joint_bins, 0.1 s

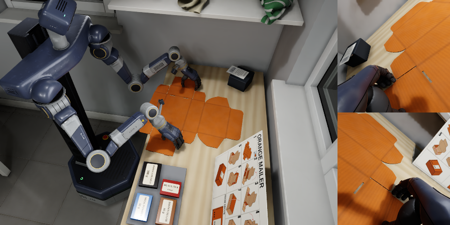R joints 23 61 -74 90 33 -85 56, 546 -55 818, -8 0 -100, 100 2 -8, 62, tips 15 9 124, 21 86 125, 3 86 126, -12 86 122, -28 90 109. L joints 19 34 6 91 9 -93 -20, 537 349 818, -6 0 -100, -100 -3 6, 63, tips 15 -9 124, 21 -86 126, 3 -86 126, -12 -86 122, -28 -88 109. Torso joints 486. Base. Camera 758 -731 1872, -20 61 -76, 95 30 -1

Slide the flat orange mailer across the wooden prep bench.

137 125 123 140 128 127 128 162 128 128 128 128 128 128 128 128 128 128 128 128 128 128 128 127 118 128 143 127 124 131 163 128 128 128 128 128 128 128 128 128 128 128 128 128 128 128 128 128 128 128
